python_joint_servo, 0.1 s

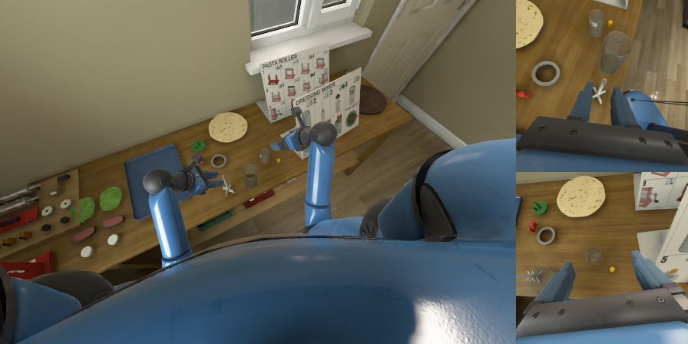R joints 10 3 133 22 -100 155, 509 -210 207, 58 27 -77, 42 -91 0, 94. L joints 0 -7 131 39 -102 129, 414 78 159, 26 -62 -74, -92 -39 0, 32. Torso joints 635. Base. Camera 92 -13 782, 45 -10 -89, -22 -98 0
right.servo_j([0.182, 0.046, 2.313, 0.385, -1.744, 2.712])
right.gripper.move(0.094)
left.servo_j([0.000, -0.116, 2.293, 0.684, -1.783, 2.259])
left.gripper.move(0.032)
torso.move(0.635)
base.move(0.000, 0.000, 0.000)

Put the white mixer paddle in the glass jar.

right.servo_j([0.180, 0.046, 2.315, 0.384, -1.744, 2.712])
left.servo_j([-0.052, -0.133, 2.238, 0.655, -1.696, 2.249])
